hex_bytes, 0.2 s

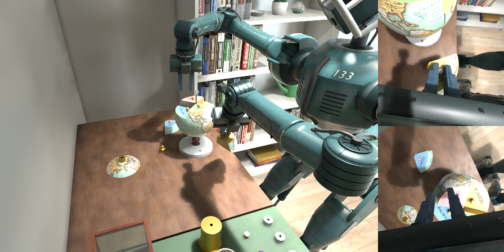R -14 374 870, -1 99 15, 100 1 2, 26. L 118 456 688, -6 88 47, 99 0 13, 11. Base. Camera 616, 0 53 85, 100 1 0

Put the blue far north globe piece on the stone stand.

9296F49D9879795496C3FA598136968CE7F968BFFF800800800
